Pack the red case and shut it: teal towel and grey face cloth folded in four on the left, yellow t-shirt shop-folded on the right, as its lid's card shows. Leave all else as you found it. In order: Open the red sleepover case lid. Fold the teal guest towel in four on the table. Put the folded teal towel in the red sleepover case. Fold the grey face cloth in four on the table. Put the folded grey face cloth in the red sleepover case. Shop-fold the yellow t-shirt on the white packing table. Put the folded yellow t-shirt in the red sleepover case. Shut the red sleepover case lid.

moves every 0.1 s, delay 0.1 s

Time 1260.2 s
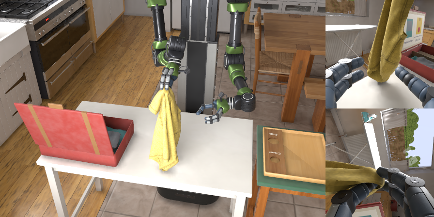C534 R501694578468522408485403482000t500495646i512504647m488504648e498713695 L546744595417517447446500584049t500534645i512467647m488467646e597720695

R505498503499513499500 L503502501500499500500
R505498503499513499500 L504503500
R505499503499513499500 L504503500
R505499503499513499500 L504503500
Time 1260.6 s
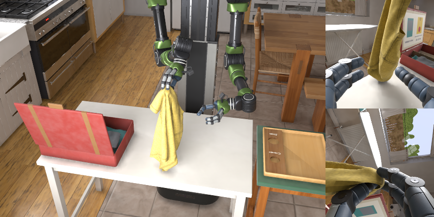C534 R502694578456522413481403485000t500495646i512504647m488504648e501712693 L547745594417517446445500584049t500534645i512467647m488467646e597720695

R505499503499513499500 L503502500
R505499503499513498500 L503502500500499500500
R504498503499513498500 L503503500
R505498503498513498500 L504503500
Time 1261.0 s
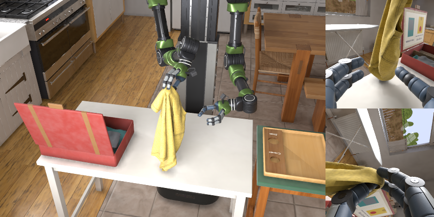C534 R503694579445522419478403489000t500495646i512504647m488504648e504710691 L549746594418517446445500584049t500534645i512467647m488467646e597719694

R504499503499513499500 L504503501
R504499503499513499500 L503502501
R505499503499512499500 L503502501500499500500
R504499503499513499500 L503502500
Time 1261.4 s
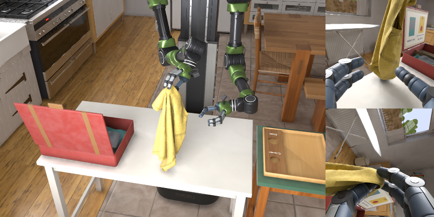C534 R505694580434522428475403494000t500495646i512504647m488504647e508707687 L550748594418517445444500583049t500534645i512467647m488467646e597719694

R504498503499513498500 L503503500
R504498503499513499500 L503503500
R504499503499511499500 L503503500
R503499503499510499500 L503502501
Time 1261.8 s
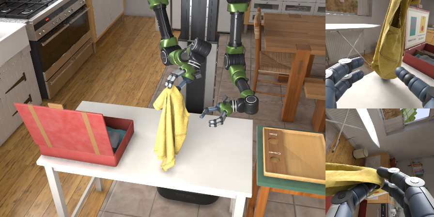C534 R506694580425522438473404498000t500495645i512504647m488504647e511705684 L551749593418517445444499583049t500534645i512467647m488467646e598719694

R502499502499508499500 L502501501
R502498502499506499500 L501500501499499499500
L500500501
R500499502
